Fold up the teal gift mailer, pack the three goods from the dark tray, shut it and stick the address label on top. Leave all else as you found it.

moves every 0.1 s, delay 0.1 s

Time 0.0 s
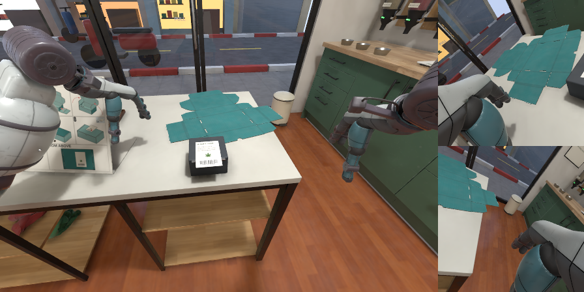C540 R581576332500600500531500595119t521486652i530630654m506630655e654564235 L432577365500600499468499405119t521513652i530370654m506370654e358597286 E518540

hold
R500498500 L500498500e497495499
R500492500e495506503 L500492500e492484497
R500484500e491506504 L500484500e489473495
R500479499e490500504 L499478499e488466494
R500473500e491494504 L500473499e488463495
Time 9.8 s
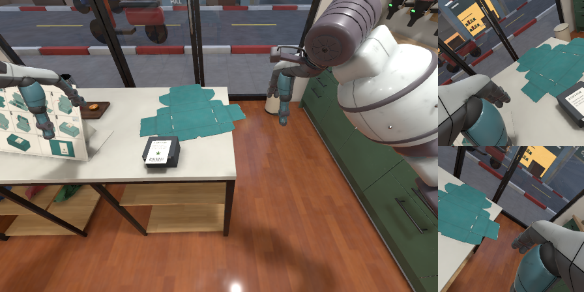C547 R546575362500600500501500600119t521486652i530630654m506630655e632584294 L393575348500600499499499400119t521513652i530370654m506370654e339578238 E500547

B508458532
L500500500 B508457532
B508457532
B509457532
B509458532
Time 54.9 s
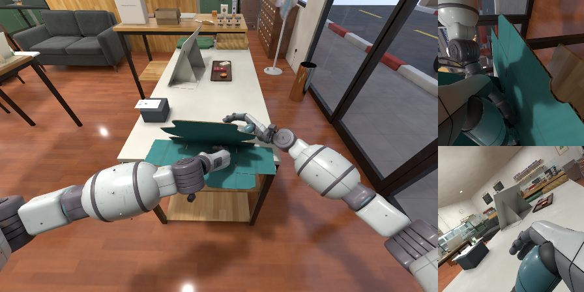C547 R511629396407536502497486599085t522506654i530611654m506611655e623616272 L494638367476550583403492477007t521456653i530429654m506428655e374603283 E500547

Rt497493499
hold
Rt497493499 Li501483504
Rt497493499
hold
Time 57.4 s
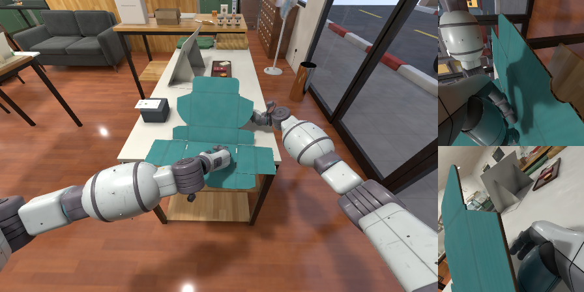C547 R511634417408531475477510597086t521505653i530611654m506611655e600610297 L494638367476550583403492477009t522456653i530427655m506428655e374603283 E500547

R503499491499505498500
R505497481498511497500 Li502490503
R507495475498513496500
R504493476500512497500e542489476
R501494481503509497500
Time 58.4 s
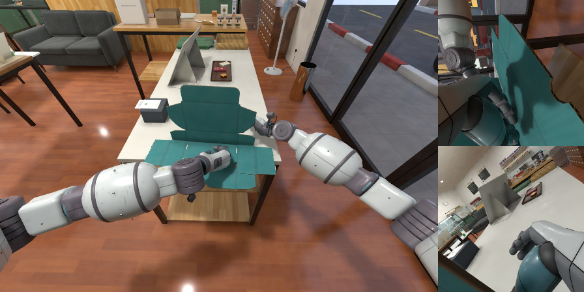C547 R512630401408539500501501600085t521506654i530611654m506611655e625607280 L494638367476550583403492477008t522456653i530427655m506428655e374603283 E500547

R499498492505500501500
Rt500497499
R500501501500500501500t500496500
hold
Li502491503
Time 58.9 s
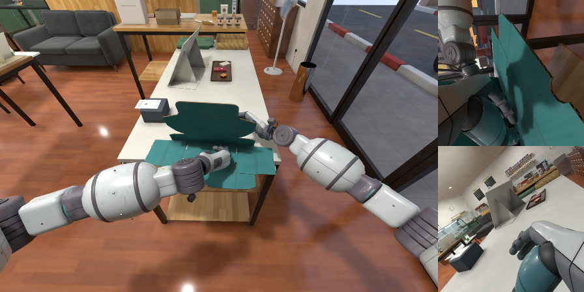C547 R512629398408538502500495600086t522505653i530611654m506611655e626609276 L494639367476550583403492477008t522456653i530427655m506428655e374603283 E500547

hold
R500501499
R500502496502501500500 Li502491502
R500502492504502500500e507500493
R500503490504502501500e507501491
R500503491504501501500
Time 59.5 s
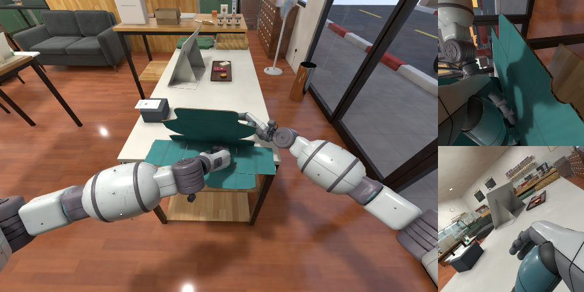C547 R512629397408538504502492600086t522505653i530611654m506611655e628609275 L494638367476550583403492477008t522456653i530428655m506428655e374603283 E500547

R500503490504501501500t499497499
R500503491503501500500t499495499
R500502494502501500500
Rt499493500
Rt498493500 Li502491502
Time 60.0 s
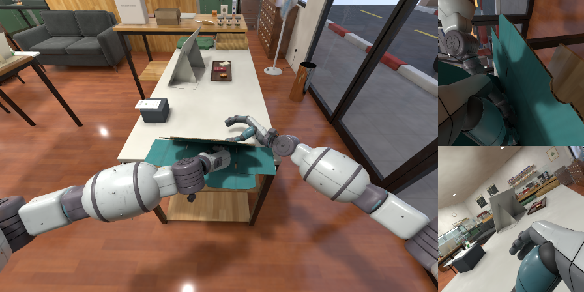C547 R512629393407537509504486599083t522508653i530611654m506611655e630610271 L494638367476550583403492477008t522456653i530428655m506428655e374603283 E500547

Rt498493500
Rt499493499
Rt499493499 Li502491502
hold
hold
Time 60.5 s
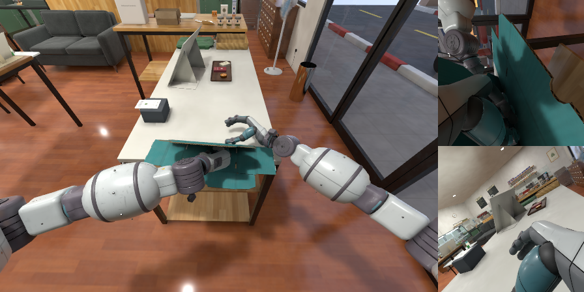C547 R512629393407537509504486599085t522506653i530611654m506611655e630610271 L494638367476550583403492477008t522456653i530427655m506428655e374603283 E500547

Rt499493499
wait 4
Li502492502
hold
Rt498493500
hold
Rt498493499
hold
R500502503499500500500
R500501513495498500500
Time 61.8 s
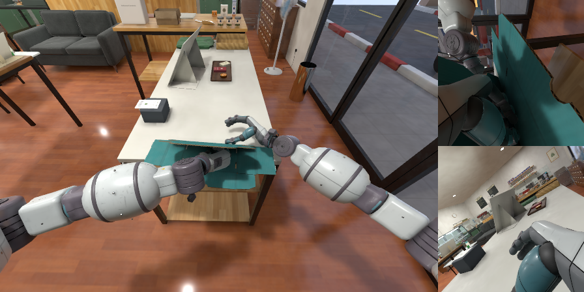C547 R512629393407537509504486599086t521505654i530611654m506611655e630610271 L494638367476550583403492477008t522456653i530427654m506428655e374603283 E500547

R500500521491497499500
R500500525489497498500
R501505524489498498500t498499500
R502508522489498499500t499501500 Li502493503
R503510521490497500500t500502500
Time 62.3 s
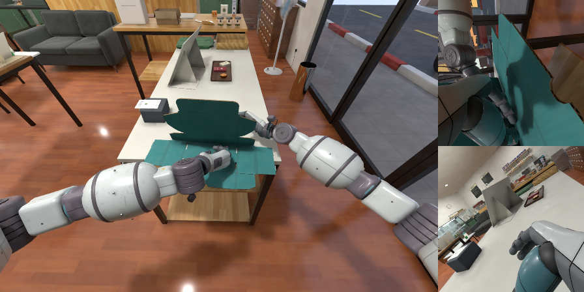C547 R512629401408538500500501600092t520499653i530611654m506611655e625608279 L494638367476550583403492477008t522456653i530427654m506428655e374603283 E500547

R503510521492495502500t501504501
R503510521495493504500t501504501
R503510520499491505500
R502508516502491504500 Li502492501
R501505509502495502500
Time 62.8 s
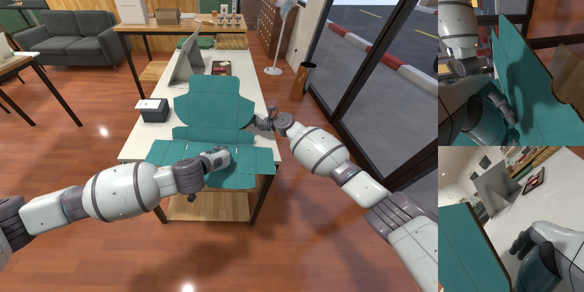C547 R514634411407533485488512599087t521504653i530611654m506611655e612611288 L494638367476550583403492477008t522456653i530428655m506428655e374603283 E500547

hold
R500501501500500500500
hold
hold
R514498495497507495500i500497500m500498500e529488491
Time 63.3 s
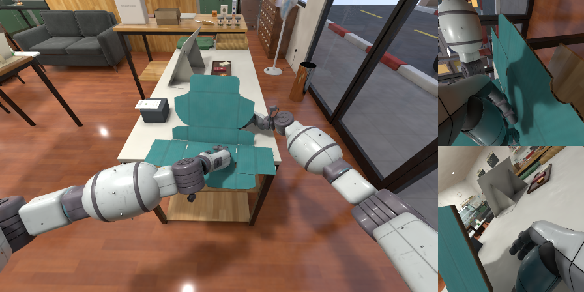C547 R514635413407531481483510598087t521504654i530611654m506611655e608612290 L494638367476550583403492477008t522456653i530427654m506428655e374603283 E500547

R529495488496512491500t501503500i500495500m500495500e552476482
R544490486502511490500i500495500e556473476
R548487488509506490500t500504500i500495500m500495500e545479475
R551486491513503489500t500506500i500495500m500495500e538483473
R551486491514502490500i500495500m500495500e534485473 Li502493503
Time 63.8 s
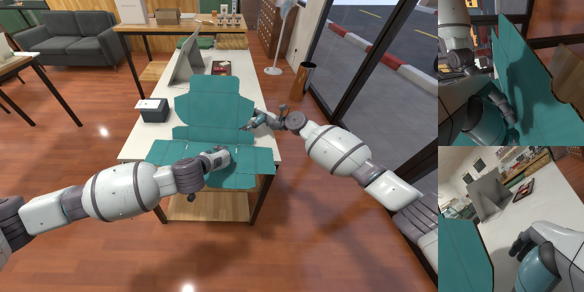C547 R529631408410544495499508600078t521507654i530605654m506606655e628602282 L494638367476550583403492477008t522456653i530427654m506428655e374603283 E500547

R550486490515501490500t500506500i500495500m500495500
R546489487514499489500t500503500i500495500m500495500
R530492481512495489500t500503500m500495500
R513497473511491488500t500503500i500497500m500496500
R504500469511489487500t500504500
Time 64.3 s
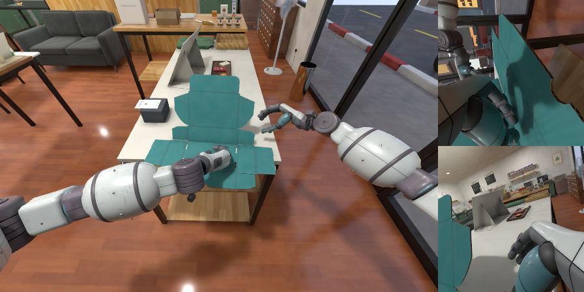C547 R552625403420559508499485599065t521514654i530598654m506599655e643596267 L494638367476550583403492477008t522456653i530428655m506428655e374603283 E500547

R504499468510489487500t500504500i500497500m500498500e517488481
R504498468510489487500t500504500i500498500e517487482 Li501492501
R504499468510488487500t500502500m500498500e516487482 L499506499
R503499468510488487500t500509499i500494499m500495499e514488482 L496495492
R503497468510488488500t500502500i500497500m500497500e514485482 L493483483t500499500i501497501
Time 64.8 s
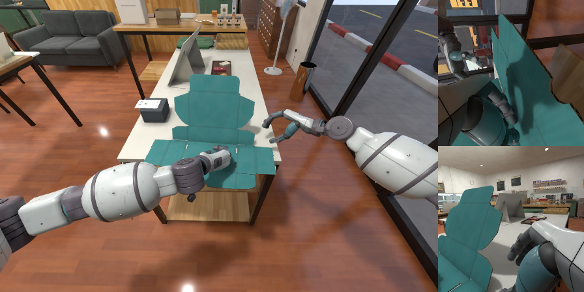C547 R556624384436576508473467591055t521519654i530595655m506595655e652590257 L494638367476550583403492477008t522456653i530427655m506428655e374603283 E500547

R503497467510488488500t500502500i500499500 L489482469501500500500t500497499i500505498m500502499
R503497467509489487500t500504499i500498500m500498500 L486490456503501500500t500494499i499510498m500503499
R499500468507488487500t500501500i500499500m500499500 L484498448504501501500t500500501i499504500m500501500
R496503470506487487500t500501500 L483499447505501501500t500501500i499500500e476501466
R494507471505486486500t500505500i500497500m500498500 L483502447504501501500t500497499i500502499m500502500e476499465
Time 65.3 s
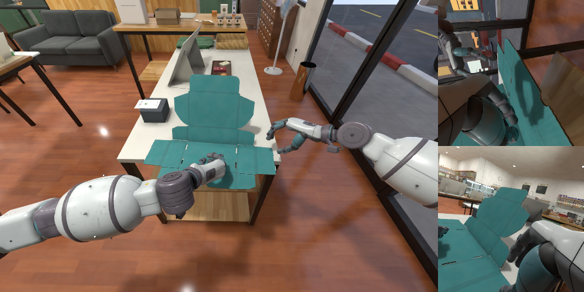C547 R558624368453588512448462576045t522525653i530590654m506591654e659582248 L488632349477548585403492478002t522453653i530430654m506430654e365602273 E500547

R494507471504486486500t500502500i500499500 L483504448504501501500t500501500i500501500m501500500e477500463
R494506471504486486500t500503500i500499500 L483512452504501500500t500501501m500499500e479501460
R494506470504486486500t500499500 L483523459m500499500
R494505470504486486500t500501500 L485536473503500500500
R493506471504486486500t500505500i500497500m500498500 L489543486505500500500
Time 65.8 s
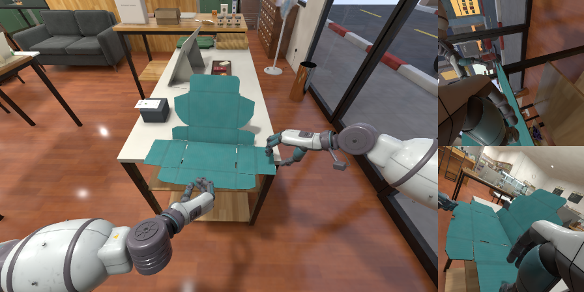C547 R556627352474596512423472557041t522528653i530589654m506589654e662576245 L480636324479542588402493480004t521454653i530430655m506429654e354601254 E500547

R493508472504486486500t500501500i500498500 L495538496505500500500
R493510472503486486500t500503500i500498500 L498526501504500500500e503508491
R492515474501485487500t499500500 L500513503
R492520477500485488500t500502500 L500504501501500500500
R493523485499490492500t500507499i500496500m500497500
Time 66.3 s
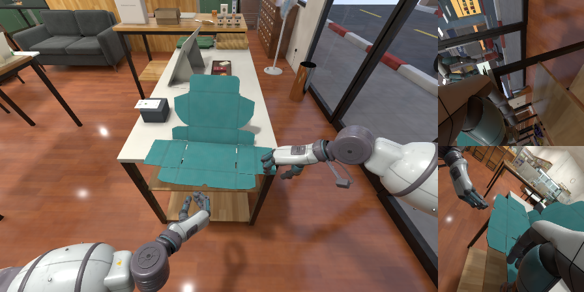C547 R553632337495599515406491534036t522531653i530586654m506587654e662575246 L477652321479536591402495479004t521454653i530430655m506430654e353606244 E500547

R495522494499496496500t500499500i500501500m499500500 L500500500
R499514505499499499500t500498500i500500501m499499500
R501506512i500501500
R502501515
R502500514
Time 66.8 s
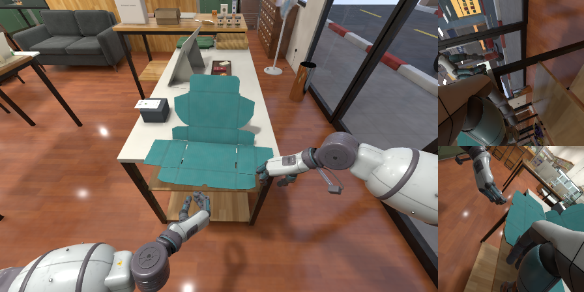C547 R551641335501599514403498525034t521531653i530586655m506586654e659580249 L477652321479536591402495479004t521454653i530430655m506430654e353606244 E500547

R503499514e497500508
R502500512
R501499505
R499496498
R497484496
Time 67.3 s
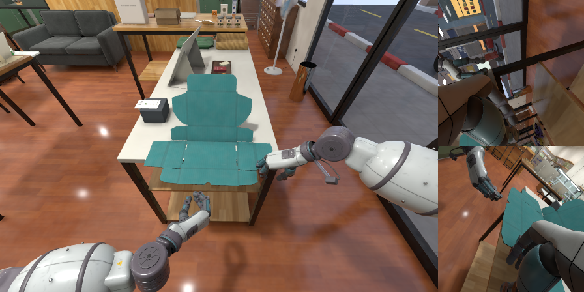C547 R552641341501599513403498525034t521531653i530585654m505585654e658581252 L477652321479536591402495479004t521454653i530430655m506430654e353606244 E500547

R495475497
R496480499
hold
hold
hold
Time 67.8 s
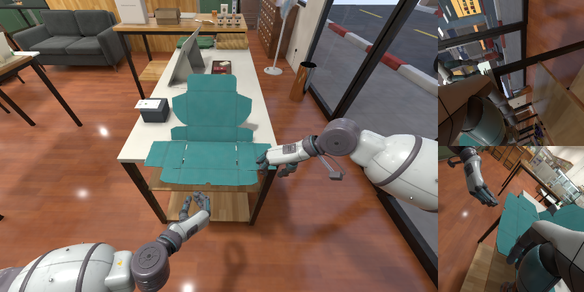C547 R551633340502599514403498525034t521531653i530585654m505585654e659579253 L477652321479536591402495479004t521454653i530430655m506430654e354606244 E500547

hold
hold
R500499499
R500498499
hold
hold
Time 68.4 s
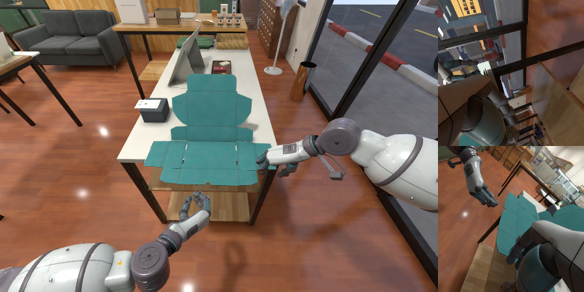C547 R551633340501599514403498525034t521531653i530585654m505585654e659579253 L477652321479536591402495479004t521454653i530430655m506430654e353606244 E500547

hold
R484497516501496499500 L501500502
R468494531501493499500 L502500503500499500500
R459492540500492499500 L503501505500498500500
R460493540501492499500e463516550 L502501506
R459494536501493500500 L503500504500499500500
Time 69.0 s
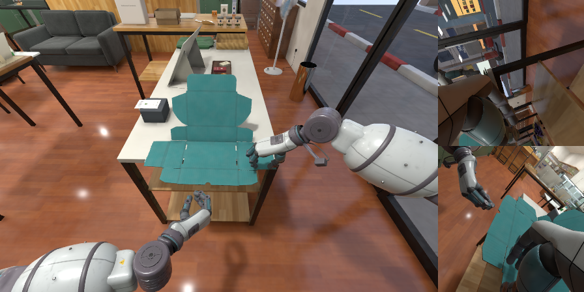C547 R541631350501599514401499517034t521531653i530585654m505585654e649586266 L477652322477536591403495478004t521454653i530430655m506430654e355607245 E500547

R458496534502494500500 L503499503500499500500
R456502532502495500500 L504499503500498500500
R455505530502496500500 L503500504
R457510527502497500500 L503501504500499500500
R463512523502498500500 L502500504500499500500
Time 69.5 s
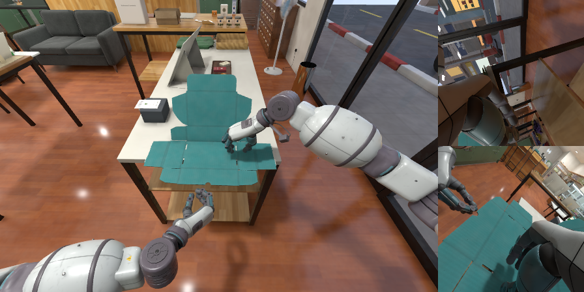C547 R519630368500599516400499506034t521531653i530585654m505585654e628593289 L479652324475535590403495475004t521454653i530430655m506430654e357610247 E500547

R476515515 L503500503500498500500
R489517507 L503499505
R498516502e498505498 L503494513
R500512500e501502498 L502486520
R501511500500500500500i500501501 L501478517
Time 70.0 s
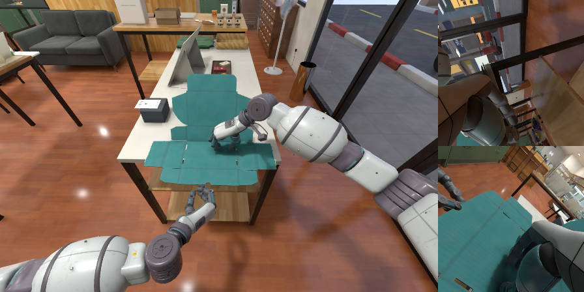C547 R507637376499598517400499504034t521531653i530584654m505585654e617597296 L480651328473535590404495473004t521454653i530430655m506430654e360612249 E500547

L500472511e498490515
L500470511499500500500
Rt500500501i501502501 L500470515498500500500
Ri501503501 L501473521496499499500m499499501
L501477526495499499500
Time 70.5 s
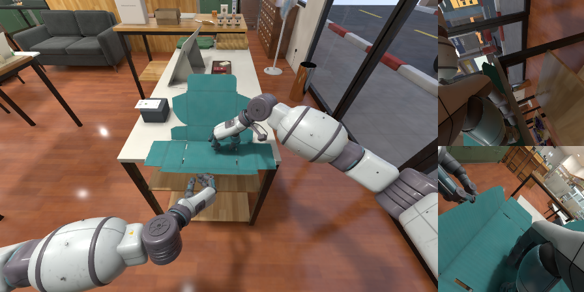C547 R507637376499598518400498504034t521530653i529584654m505585654e618597296 L481639334473536589404494473004t521454653i530430655m506430654e359607257 E500547

L501484531494500500500m499498501e503484527
L501490534492500500500m499497501
Rt500499500i502503501 L501496534490500500500
L501500531489500500500
L501503520m500496502
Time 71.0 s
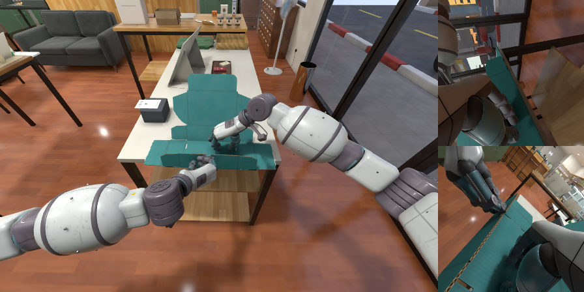C547 R507637376499598518400498505033t521531653i529585654m505585654e618597296 L481631349473547584404490474003t521454653i530430655m505431654e361599270 E500547

hold
Li500497501
L499502503i501496501
Ri501504501 L499502503499500500500i501495501
L499502501500500500500
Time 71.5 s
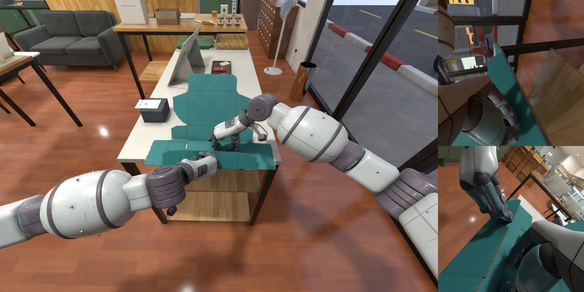C547 R507637376499598518400498505034t521531653i530585655m505585654e618597296 L482631353473552581404489475003t521454653i530432654m505429655e362598274 E500547

Rt500499500 L499499493504499500500i500495502
L499496483507499500500
Rt500498501 L498496472509500499500m500499500e493508480
L497498466507500499500i500502500m501500500
L493494471497500500500i500503499
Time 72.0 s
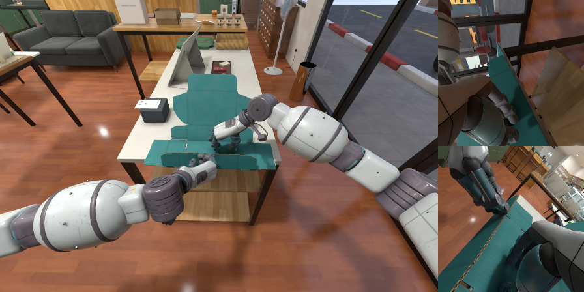C547 R507636376499598518400498504034t521531653i530585655m505585654e618597296 L481629346473545585404492474006t521454653i530427656m506429655e360600269 E500547

L488488482487501500500t500499500i500503499m500501500
L485485489481501499500m500501500
L484486489479501499500t500498500i500503500m500502500
Rt500497500i501504501 L483486491478501498500t500495500i500506500m500505500
L480489494478501497500t500495500m500506500
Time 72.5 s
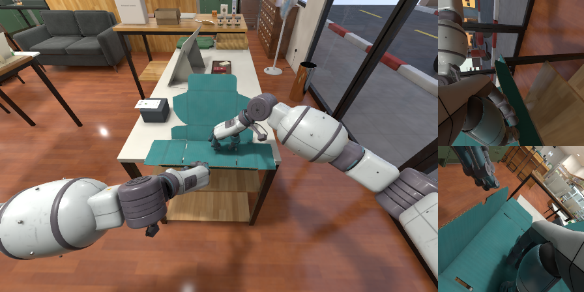C547 R507636376499598518400498504034t521531654i530585655m505585654e618597296 L475623335475561575403488477003t522453653i530430655m506430655e353589267 E500547

L475493498479501496500t500496499i500503499m500502499e478458491
L471497502479502495500t501489497i499508497m500504498
L469498504479502494500
L469499505479502493500t500495499i500504499m500502500
Ri501505501 L469500505480502493500t501498499i500503499m500500501
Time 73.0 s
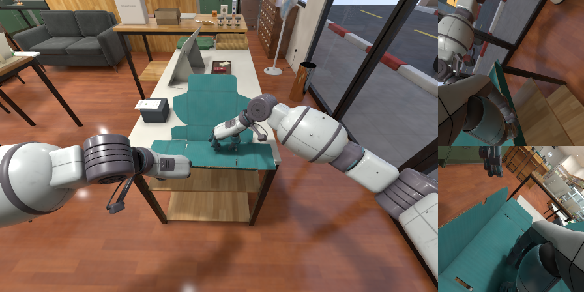C547 R507637376499598518400498504034t521531653i530585655m505585654e618597296 L463621332482585549402488485000t521448653i530435655m506436654e342570262 E500547

L470500506480502493500t500499499i500502499
L472504508483502490500
Rt500497501 L474508511487503485500t500497499i500503499
L475512513490503482500t501496499m500500499
L476513513494503482500
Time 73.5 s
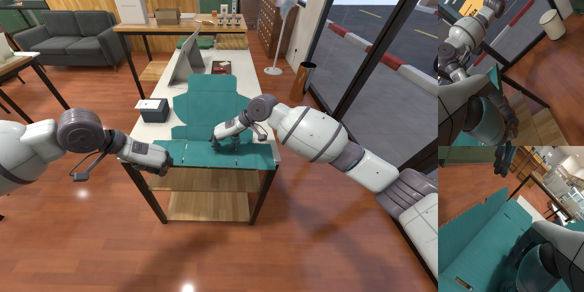C547 R507637376499598518400498504034t521531653i530585655m505585654e617597296 L449622333499598522400501492000t521449653i530434655m506436655e336561253 E500547

L483515510501506485500
L490517505507510487500
Rt500496500 L495518502511512488500
Ri501505501 L495517502511511489500
L497512502507507493500
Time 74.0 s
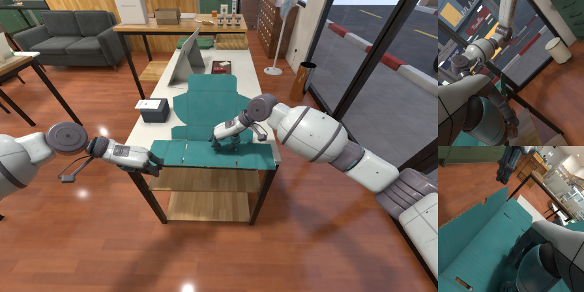C547 R507637376499598518400498504034t521531653i530585655m505585654e617597296 L443629337528593523404527506000t521449653i530434655m506436654e334563245 E500547

L499506502503503497500
hold
Rt500497501i501506501
L500501501500500500500
Lt500497499
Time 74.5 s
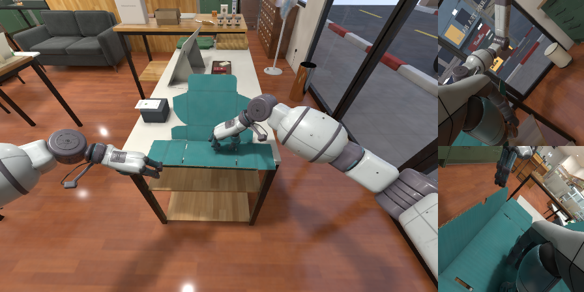C547 R507637376498598518400498504034t521530653i530585654m505585654e618597296 L442632337535589528407533514000t521449653i530434655m506436654e334565243 E500547

hold
hold
Rt500496501i500506502
L500502502
L500502503
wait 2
Ri501507501
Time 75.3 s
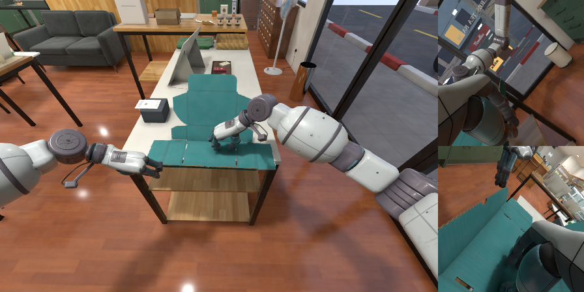C547 R507637376498598518400498504034t521531653i529585655m505585654e618597296 L442632338535589528407533515000t521449653i530434655m506436654e334566244 E500547

Rt501496501
L501506504
Rt501495501 L503514510500501499500e505509510
L504520514499502498500
L505521516500502497500
L503513522498502497500i500502499
L500500533495501497500
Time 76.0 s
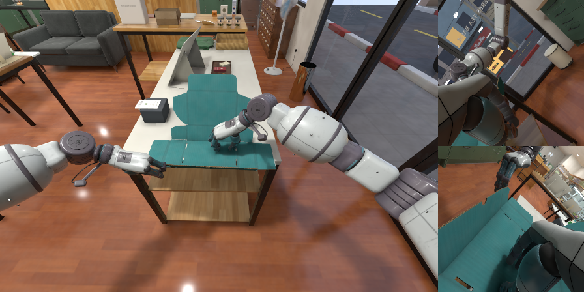C547 R507637376499598518400498504034t521531653i530585655m505585654e618597296 L444639342538588527408535517000t521449653i530434655m506436654e337571248 E500547

Ri501507501 L501490542491501497500e518514535
L507491543487501495500e523515542
L518494537484500495500
L529497529482498498500
L536496520481498502500
